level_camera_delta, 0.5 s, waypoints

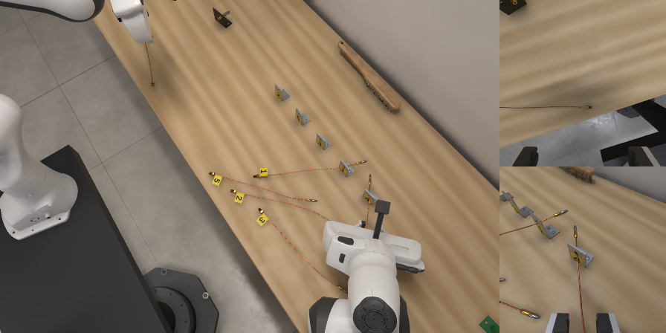R 203 885 226, 19 67 71, 96 0 -26, 24. L -325 743 729, 9 100 -1, 25 -3 -97, 80. Camera 954, -7 91 40, 100 8 0

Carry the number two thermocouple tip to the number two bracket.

R473502513497558501491 L500500500
